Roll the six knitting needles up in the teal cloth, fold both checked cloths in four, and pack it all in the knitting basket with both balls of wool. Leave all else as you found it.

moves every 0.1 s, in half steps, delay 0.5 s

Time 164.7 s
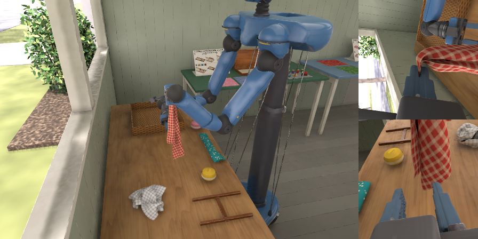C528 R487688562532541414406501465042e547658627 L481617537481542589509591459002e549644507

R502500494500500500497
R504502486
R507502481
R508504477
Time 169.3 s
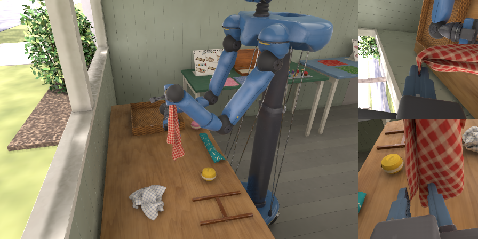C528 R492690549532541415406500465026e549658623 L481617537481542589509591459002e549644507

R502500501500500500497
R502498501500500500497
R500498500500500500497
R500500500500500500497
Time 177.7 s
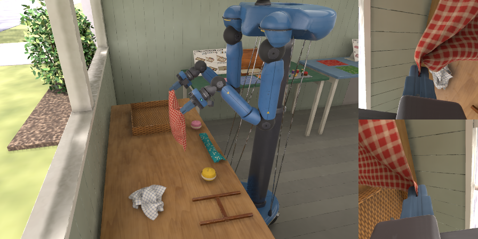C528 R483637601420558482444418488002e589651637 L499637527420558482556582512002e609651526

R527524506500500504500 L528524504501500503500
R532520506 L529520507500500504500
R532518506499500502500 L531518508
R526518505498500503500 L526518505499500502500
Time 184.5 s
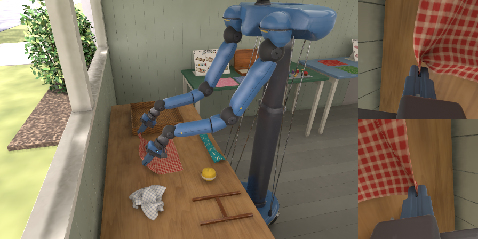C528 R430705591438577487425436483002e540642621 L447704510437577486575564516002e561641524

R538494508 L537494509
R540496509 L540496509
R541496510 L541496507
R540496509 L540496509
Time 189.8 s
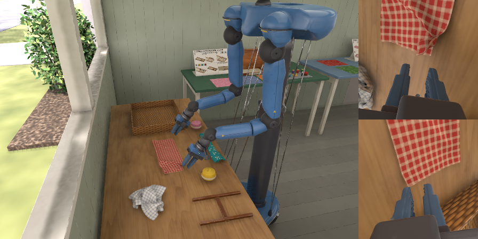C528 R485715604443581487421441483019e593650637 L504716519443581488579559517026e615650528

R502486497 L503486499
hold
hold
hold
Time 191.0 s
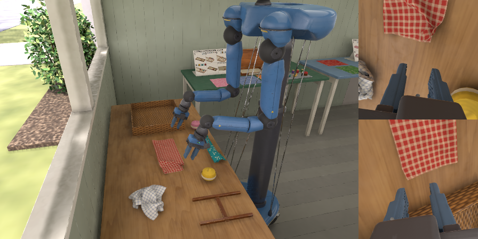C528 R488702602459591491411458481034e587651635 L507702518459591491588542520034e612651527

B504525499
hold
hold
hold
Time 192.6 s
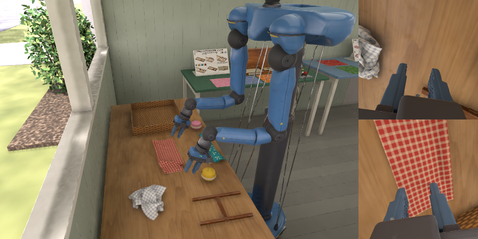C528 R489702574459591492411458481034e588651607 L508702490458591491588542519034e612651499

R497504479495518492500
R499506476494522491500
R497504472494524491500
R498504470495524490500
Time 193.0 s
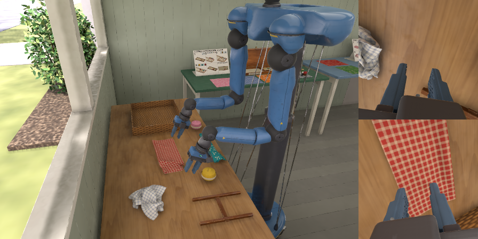C528 R489702573460591492410459485034e587651606 L508702490458591491588542519034e612651499

R497504467495526490500
R497506467493528488500
R497506467493528488500
R497506467493528488500
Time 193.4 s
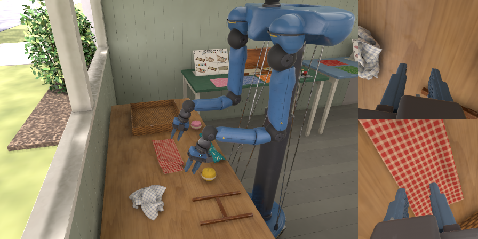C528 R488703568464593495407464500034e582651605 L508702490458591491588543519034e612651499

R498506466492528490500
R498506466492528490503
R500506467493528488500
R497506467493528488500
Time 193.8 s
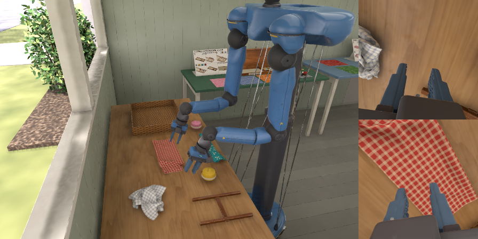C528 R488705561471596498406472521034e575651601 L508702490458591491588543519034e612651499

R498508470493526488500
R500508471495526490503
R500508471495526492500
R497508472497526493500
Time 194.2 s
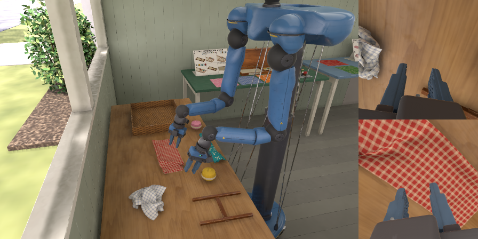C528 R487706553478598498411481542034e568650596 L508702490458591491588543519034e612651499

R497508472499528494500
R498508470499530494500
R499512468500532493500
R498514470500532493500
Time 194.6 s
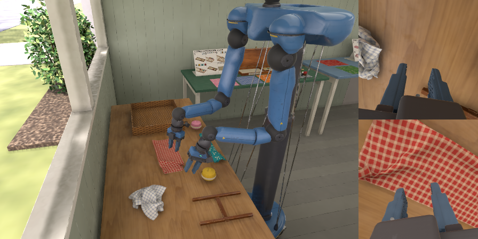C528 R487708546486599498421491561037e562648592 L508702490458591491588542519034e612651499

R498512470499530494500
R498512470499530494500
R498514473499528494500
R499514476499524494500
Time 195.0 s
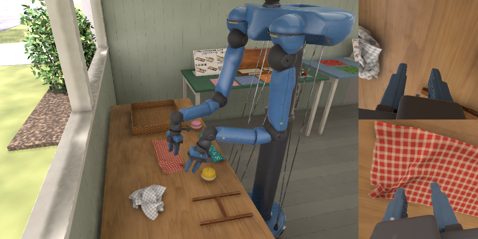C528 R486710540491600499436495577037e557646587 L508702490458591491588543519034e612651499

R500514478499520494500
R499514483498518496500
R500514486498512499500
R502514489500506500500
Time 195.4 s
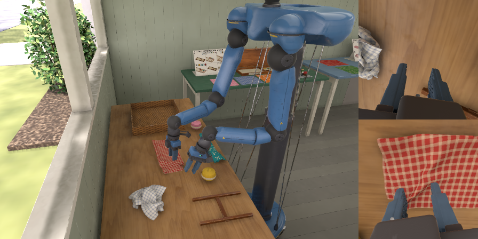C528 R486713533496600500456498590037e551643581 L508702490458591491588542519034e612651499

R502516494
R499516497
R499516497498500499500
R501516498
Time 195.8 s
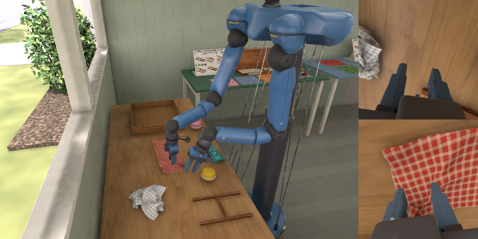C528 R485717528500600500472500596037e547640577 L508702490458591491588542519034e612651499

R501516498
R501514498
R500512500
R500510500
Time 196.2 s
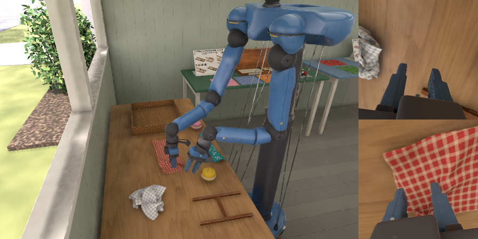C528 R486720527500600500475500597037e545639575 L508702490458591491588543519034e612651499

R500508500
R500506500
R500504500
R500500500500500500497
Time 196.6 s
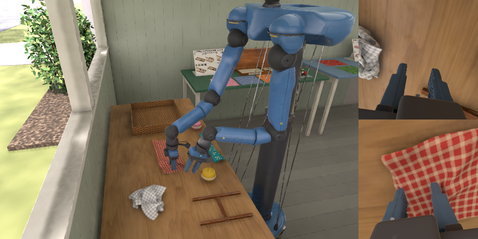C528 R486724526500600500475501597037e544638574 L508702490458591491588542519034e612651499

hold
hold
R500500500500500500496
R500500500500500500509
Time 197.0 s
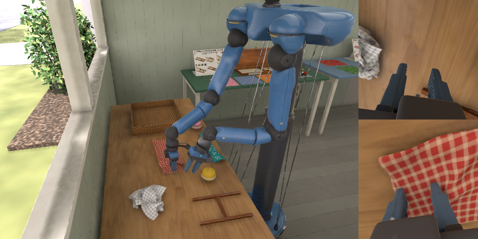C528 R486726526500600500475500597037e543637573 L508702490458591491588542519034e612651499

hold
hold
R500502500
R500504500
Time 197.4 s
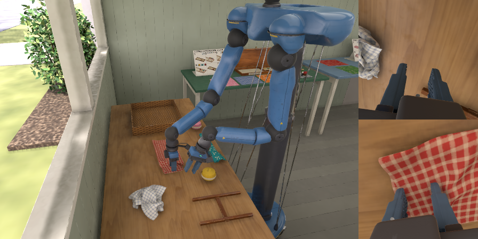C528 R486726526500600500475500597034e543637573 L508702490458591491588542519034e612651499

hold
hold
R500504500500500500497
hold
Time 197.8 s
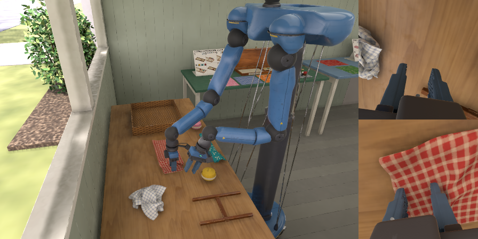C528 R486726526500600500475501597036e543637573 L508702490458591491588543519034e612651499

hold
R502504501500500500508
R501504503502500501497
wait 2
R502504501500500500496
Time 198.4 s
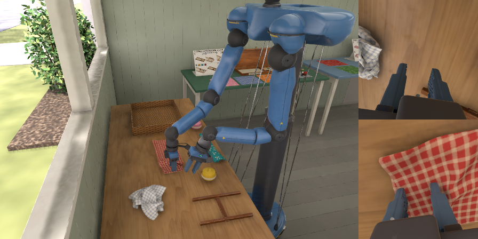C528 R486726526500600499475501597036e543637573 L508702490458590491588543519034e612651499

hold
R501504503501500498497
hold
R502504501500500500497
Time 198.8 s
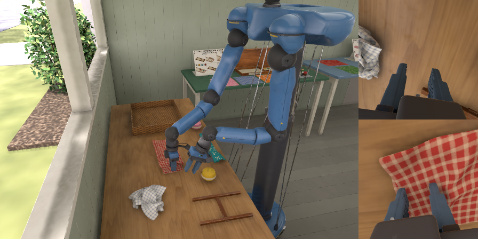C528 R486726526500600500475500597033e543637573 L508702490458591491588543519034e612651499

hold
R501504503500500500497
hold
R501504503503500499497
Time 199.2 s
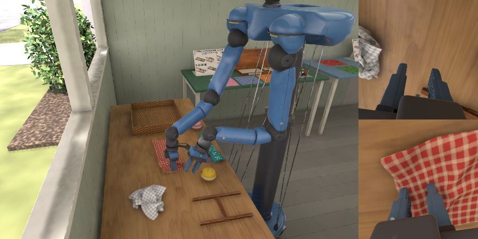C528 R486726526500600500475500597026e543637573 L508702490458591491588543519034e612651499

hold
R502504501500500500497
hold
R501504503500500500497
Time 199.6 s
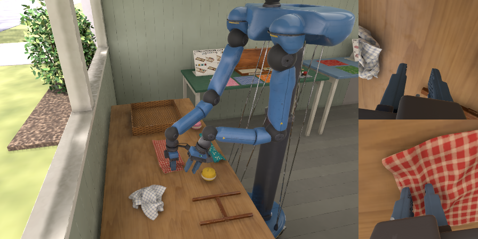C528 R486726526500600499475501597021e543637573 L508702490458591491588543519034e612651499

hold
R502504501500502500497
hold
hold
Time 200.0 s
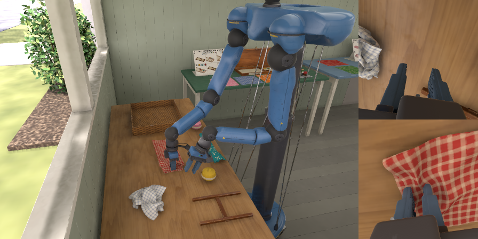C528 R486726526500600500475500597016e543637573 L508702490458591491588543519034e612651499

hold
hold
hold
hold
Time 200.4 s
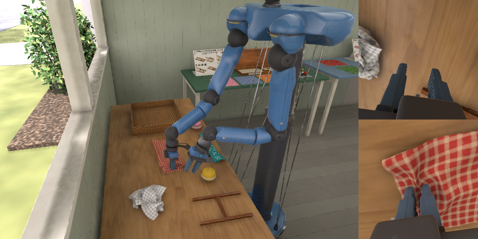C528 R485726526500600499475500597011e543637573 L508702490458591491588543519034e612651499

R502504501501498498497
hold
R502504501500500500500
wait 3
R502504501500500500497
hold
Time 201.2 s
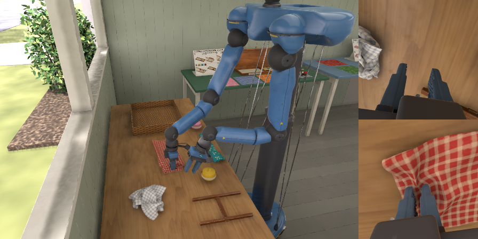C528 R485726526500600500475500597011e542637573 L508702490458591491588543519034e612651499

R502504501501500498497
hold
hold
hold
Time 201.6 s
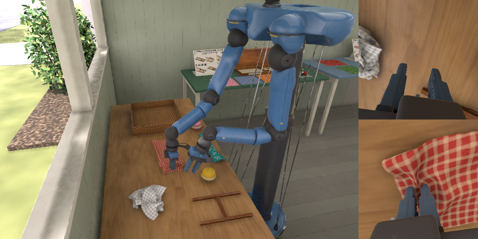C528 R485726526500600500475500597004e543637573 L508702490458591491588543519034e612651499

R502498504
R502490504500500500505
R500480504
R500472504
R500472504
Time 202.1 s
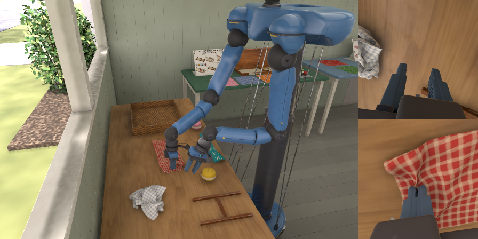C528 R485726526500600500475500597002e542637573 L508702490458591491588543519034e612651499

R500474504
R499478502
R499484502
R501492503
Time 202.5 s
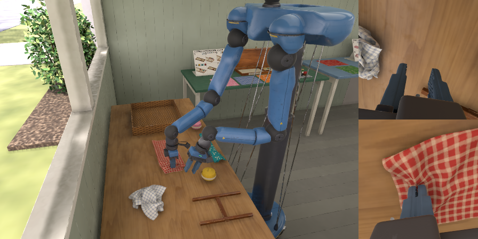C528 R485723527500600500475500597002e544638574 L508702490458591491589542519034e612651499

R502496501
hold
hold
hold
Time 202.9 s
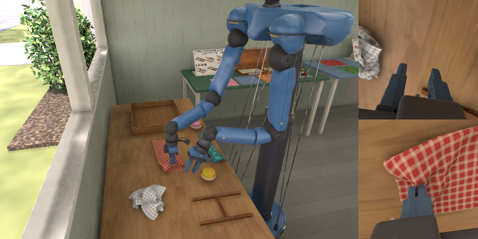C528 R485718527500600500475500597002e546640576 L508702490458591491588543519034e612651499

hold
hold
R499500497
hold
R500500500
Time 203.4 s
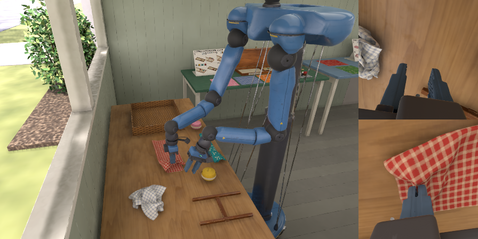C528 R485717528500600500475500597002e546640576 L508702490458591491588542519034e612651499

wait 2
R494502498
R486508496
R483510494
R485512493
R491514496
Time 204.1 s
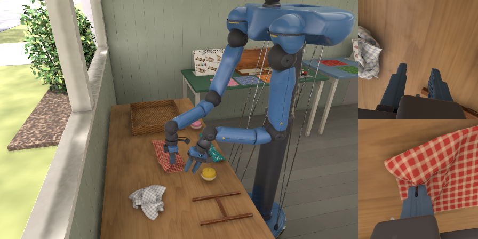C528 R485717527500600500475500597002e546640576 L508702490458591491588542519034e612651499

R497514498
R500516500
R498516499
R498514499
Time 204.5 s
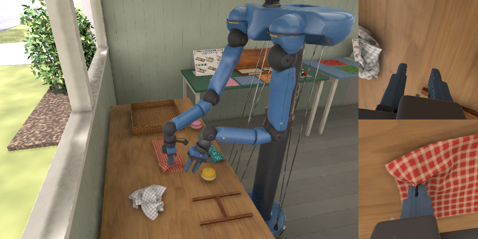C528 R483719526501600500475500597002e543638574 L508702490458591491588543519034e612651499

R500510500500500500540
R500504500500500500540
R500500500500500500540
R500500500500500500540
